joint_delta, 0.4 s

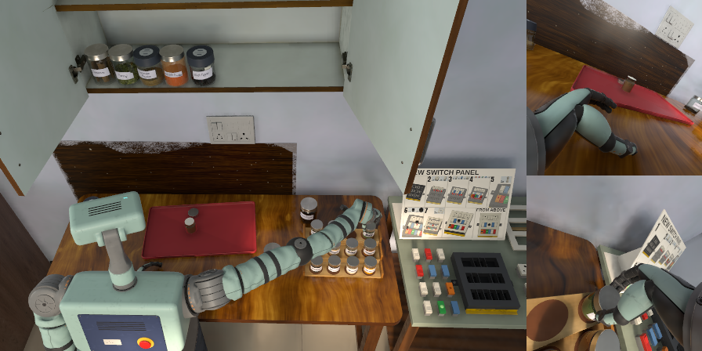R joints 59 77 -41 20 98 -57 21, 508 -783 849, 0 0 -100, 66 -75 0, 42, tips 13 10 105, 18 64 106, 4 65 106. L joints -21 2 -21 126 52 -36 34, 346 32 748, 24 -91 -34, -97 -26 0, 66, tips 13 0 104, 18 -78 105, 4 -79 105. Torso joints 167. Base. Camera -562 -459 2267, 68 5 -73, 3 -100 -4

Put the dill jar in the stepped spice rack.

R496498501500499504499508t500495500i500506500m500506500 L500500500500500500500501t500500500i500500500m500500500 B500500500
